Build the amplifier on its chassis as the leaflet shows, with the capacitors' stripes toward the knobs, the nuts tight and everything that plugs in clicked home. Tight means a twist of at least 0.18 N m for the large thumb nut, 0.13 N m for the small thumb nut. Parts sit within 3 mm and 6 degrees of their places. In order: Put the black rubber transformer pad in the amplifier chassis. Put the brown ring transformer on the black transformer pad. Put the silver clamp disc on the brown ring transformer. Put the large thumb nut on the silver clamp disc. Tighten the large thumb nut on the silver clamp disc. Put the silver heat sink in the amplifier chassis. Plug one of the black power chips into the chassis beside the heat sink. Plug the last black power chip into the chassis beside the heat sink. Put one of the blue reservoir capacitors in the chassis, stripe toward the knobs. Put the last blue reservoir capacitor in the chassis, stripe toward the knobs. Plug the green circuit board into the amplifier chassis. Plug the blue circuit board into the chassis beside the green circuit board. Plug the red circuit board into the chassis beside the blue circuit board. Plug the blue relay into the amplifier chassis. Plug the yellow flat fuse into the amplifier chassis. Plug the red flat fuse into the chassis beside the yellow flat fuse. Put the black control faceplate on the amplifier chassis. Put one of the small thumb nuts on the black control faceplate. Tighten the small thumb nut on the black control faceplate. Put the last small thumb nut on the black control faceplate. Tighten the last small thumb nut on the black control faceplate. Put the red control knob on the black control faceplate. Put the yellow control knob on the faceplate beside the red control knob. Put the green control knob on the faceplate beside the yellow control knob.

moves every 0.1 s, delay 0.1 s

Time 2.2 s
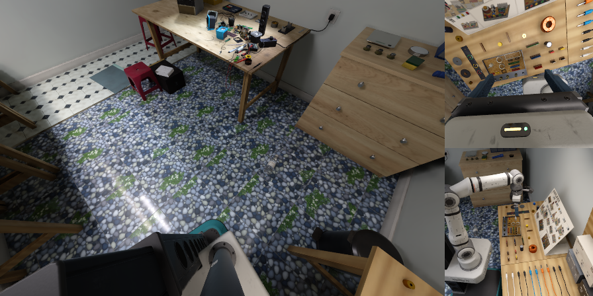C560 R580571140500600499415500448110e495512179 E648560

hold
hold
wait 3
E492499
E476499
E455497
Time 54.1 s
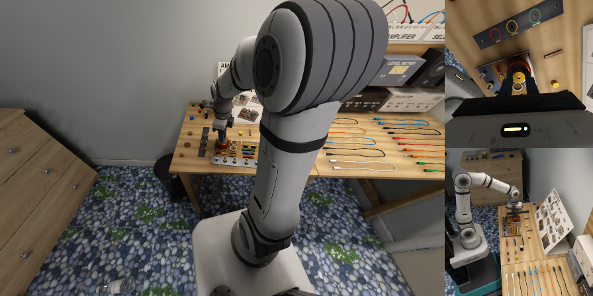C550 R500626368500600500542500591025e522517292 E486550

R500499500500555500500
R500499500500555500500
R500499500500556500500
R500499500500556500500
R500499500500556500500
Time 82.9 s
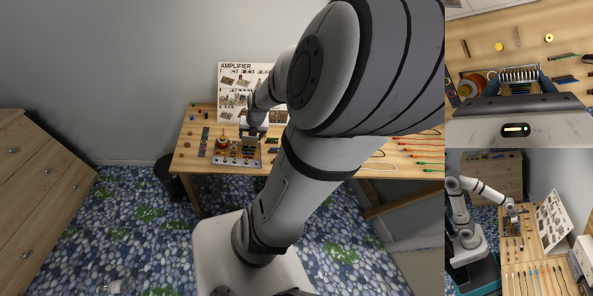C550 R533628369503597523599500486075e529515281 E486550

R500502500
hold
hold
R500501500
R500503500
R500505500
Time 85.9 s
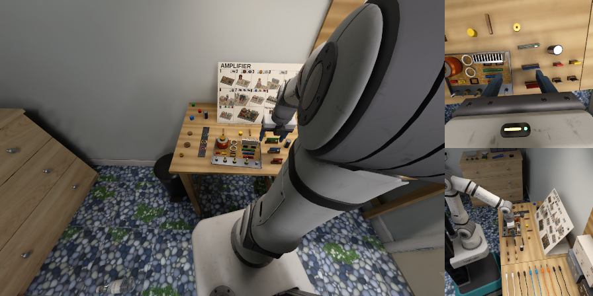C550 R555618357501599513600500493068e528515271 E486550

R550506471493497500466
R548511472493498500500
R540517477494498499500
R530522482495498499500
R518521489
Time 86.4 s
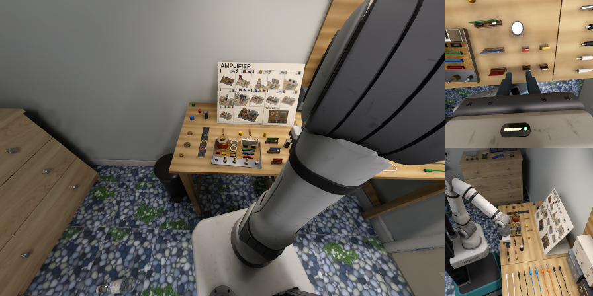C550 R578623343500600503600500497030e531515276 E486550

R508516495498500500500
R502508498
hold
hold
hold
R501504500
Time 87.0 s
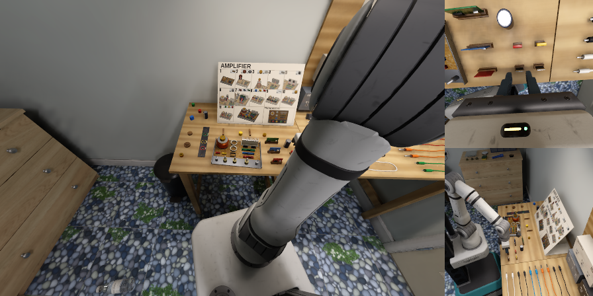C550 R581629341500600501600500498030e535515281 E486550

R502509500
R501513500
R501515500500500499492
R500513500
R500508500
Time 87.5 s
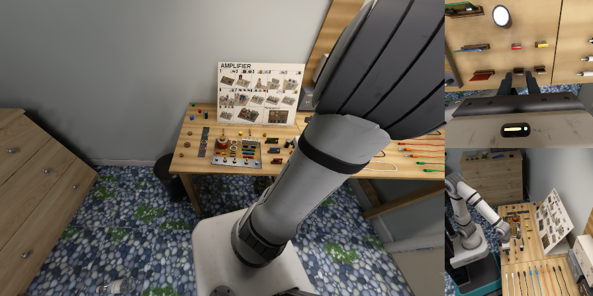C550 R582634341500600501600500498027e537516284 E486550

R500503500
hold
hold
R500500500500500500487
hold
hold
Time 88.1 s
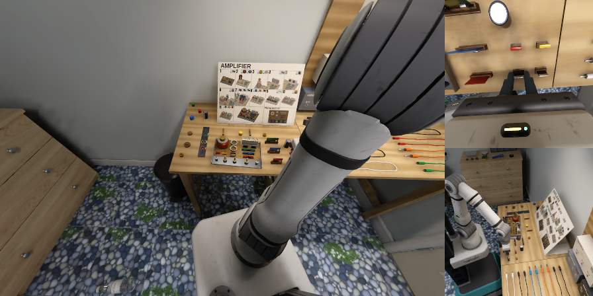C550 R582636341501600501600499498022e538516285 E486550

hold
hold
hold
R500492500
R499484501
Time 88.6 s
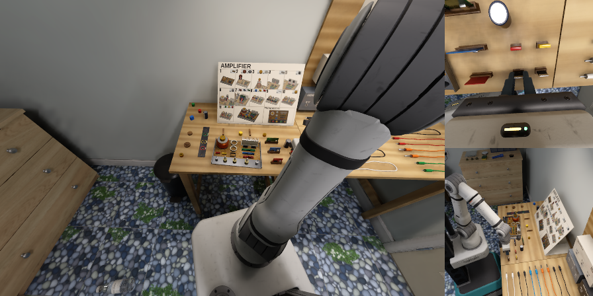C550 R582636341501600500600499498017e538516285 E486550

R494477503500501500500
R486475505
R471479512500501501500
R458486518500502501500
R451493521
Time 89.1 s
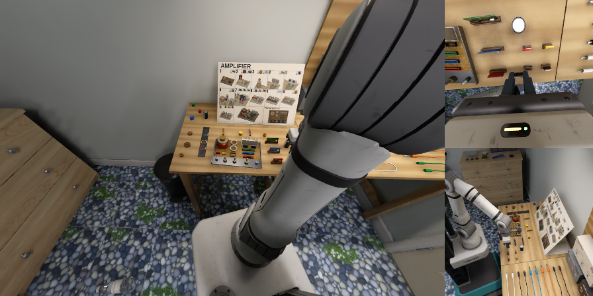C550 R571624346501600500600499495017e532515277 E486550

R449497521500502500500
R448500522
R447501522500502501500
R448500522501502501500
R450500521501502501500
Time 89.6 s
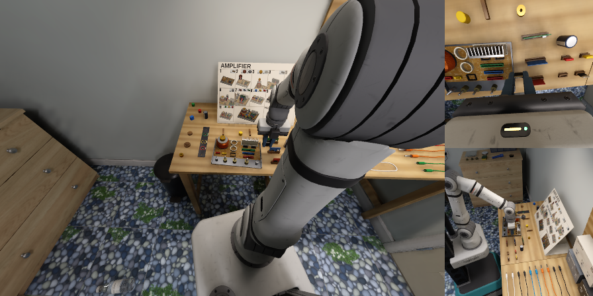C550 R546624356501600500600499492017e530515278 E486550

R456503519500502501500
R465506515
R479508509
R490508504501501501500
R497506502
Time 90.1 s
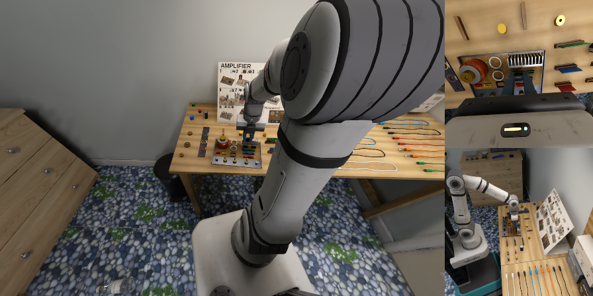C550 R528626364501600501599500490017e528516285 E486550

hold
hold
hold
R500502500
R500506500
R500511500
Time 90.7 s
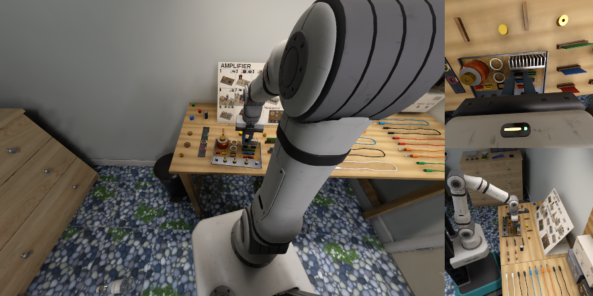C550 R528627364500600501599500489017e528516286 E486550

R500515500500501500500
R500516500
R500514500
R500509500
R500507500
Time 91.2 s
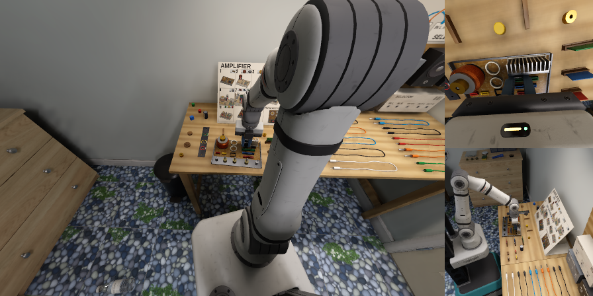C550 R528634364500600501599500488017e528517291 E486550

R500506500
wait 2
R500502500
R500501500499500500514
R500500500500500500506
hold
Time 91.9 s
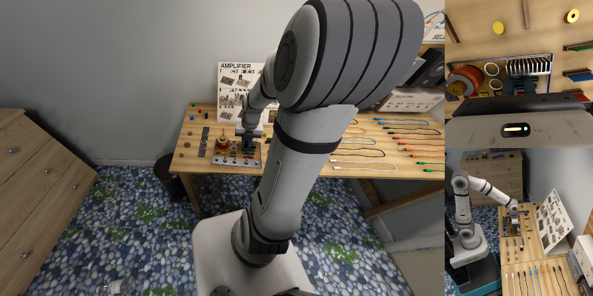C550 R528635364500600501599500488017e528517291 E486550

hold
R500500500
hold
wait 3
R500493500
R500486500
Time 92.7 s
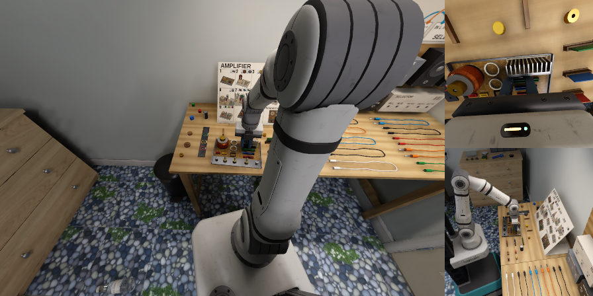C550 R528635364500600501599500488023e528516291 E486550

R500480499
R502480499
R512485496499499500500
R523491492499499500507
R536496488500499500500
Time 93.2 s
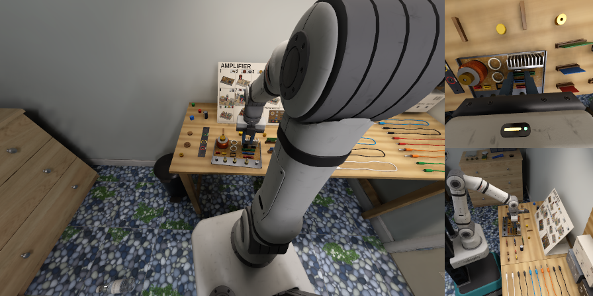C550 R530626363500600501599500489023e529516285 E486550

R545498484500498500500
R550500482
R551500482500498499500
R551500482500498499500
R551500482
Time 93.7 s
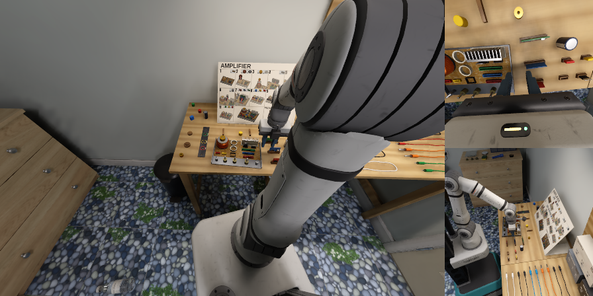C550 R553625355500600501600500492030e531515280 E486550

R551501482499498499500
R552501482
R551500483500498499500
R549500484500498499500
R542503485499498499500
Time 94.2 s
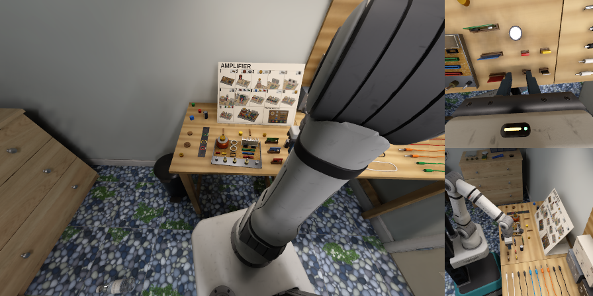C550 R582625345500600501600500495030e536516282 E486550

R533505489
R520507493
R509508497500499499500
R503506499
R501502500500500500500
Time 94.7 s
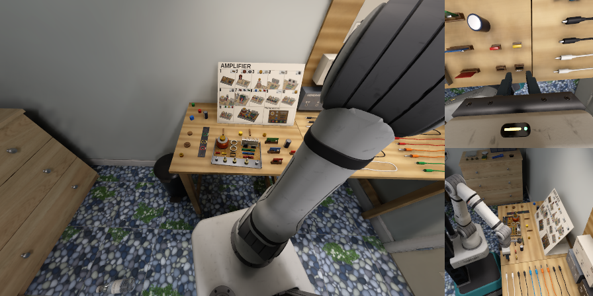C550 R594628341500600500600500497030e541516285 E486550

hold
hold
R500504501
R500509501
R500513500
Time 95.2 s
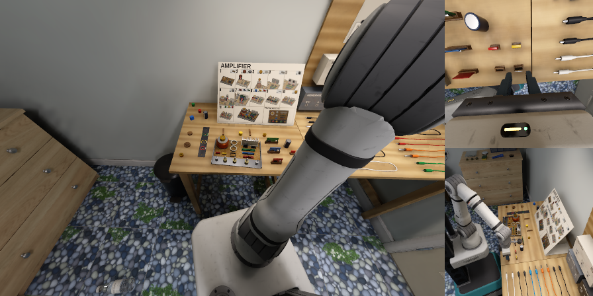C550 R594630341500600500600500497030e542517286 E486550

R500515499500500500492
R500513500
R500508500
R500503500
R500501500
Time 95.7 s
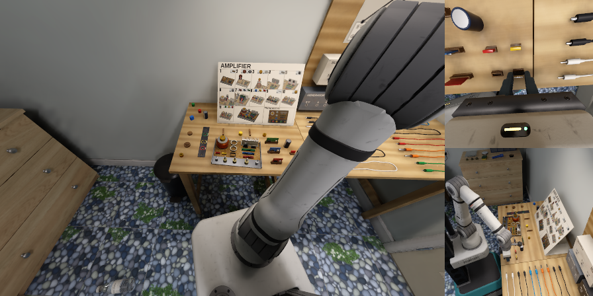C550 R594636341500600500600500497022e544517288 E486550

hold
R500500500500500500486
hold
hold
hold
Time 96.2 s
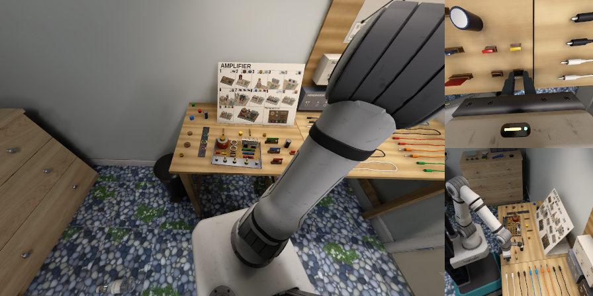C550 R594636341500600500600500497017e544517289 E486550

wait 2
R500493500
R498485501
R491477503
R481475507500501500500
R467479513
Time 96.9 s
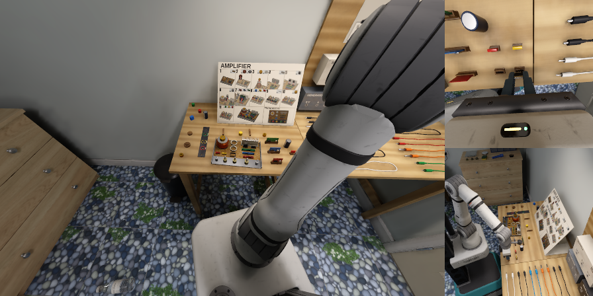C550 R593630341500600500600500497017e541516286 E486550

R456486517500502500500
R450492519
R448496520500502501500
R448499520500502501500
R448500520500502501500
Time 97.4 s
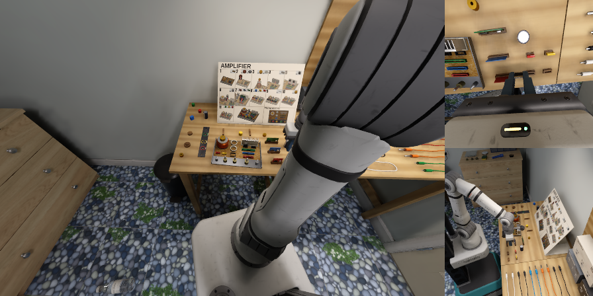C550 R571623350501600500600499494017e533515280 E486550

R449500520500502501500
R450501520500502501500
R455503518500502501500
R462505515501502501500
R476508510
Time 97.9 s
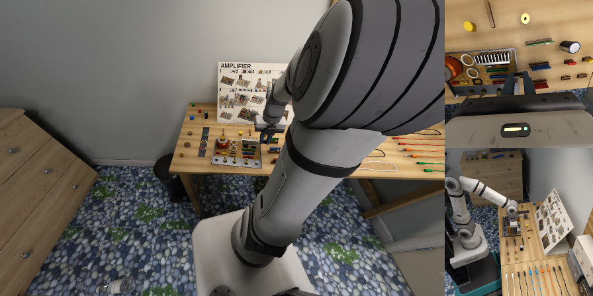C550 R544624360501600499600499490017e530515282 E486550

R487509506
hold
R498502501
hold
hold
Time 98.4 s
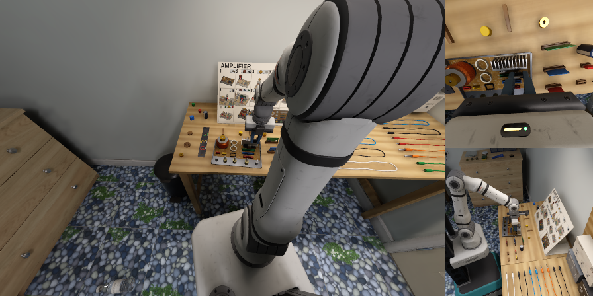C550 R537627363500600501599500489017e530516286 E486550

R501503500
R501506500500501500500
R500511500
R500515500500501500500
R500516499
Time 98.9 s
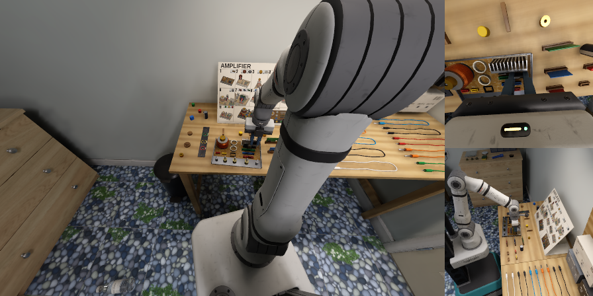C550 R537630363500600500599500488017e530516287 E486550

R500514500
R500509500
R500508500
hold
hold
